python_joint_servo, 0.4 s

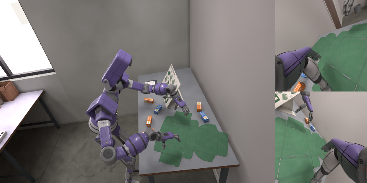R joints 57 67 -47 117 56 -46 9, 494 -224 150, 20 -1 -98, 79 60 15, 96, tips 15 -12 123, 21 106 124, 4 106 125, -13 107 122. L joints 60 31 -33 93 49 -73 -7, 568 133 123, 2 0 -100, -78 62 -2, 96, tips 15 12 123, 21 -106 124, 4 -106 125, -13 -107 122. Torso joints 468. Base. Camera 591 -1043 1226, -24 78 -58, 97 18 -17
right.servo_j([0.997, 1.167, -0.813, 2.047, 0.981, -0.811, 0.152])
right.gripper.move(0.096)
right.move_thumb(0.015, -0.012, 0.123)
right.move_index(0.021, 0.106, 0.124)
right.move_middle(0.004, 0.106, 0.125)
right.move_ring(-0.013, 0.107, 0.122)
left.servo_j([1.051, 0.533, -0.572, 1.629, 0.861, -1.268, -0.122])
left.gripper.move(0.096)
left.move_thumb(0.015, 0.012, 0.123)
left.move_index(0.021, -0.106, 0.124)
left.move_middle(0.004, -0.106, 0.125)
left.move_ring(-0.013, -0.107, 0.122)
torso.move(0.468)
base.move(0.000, 0.000, 0.000)

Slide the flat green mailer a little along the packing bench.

right.servo_j([0.866, 0.811, -0.545, 2.046, 0.714, -1.145, 0.137])
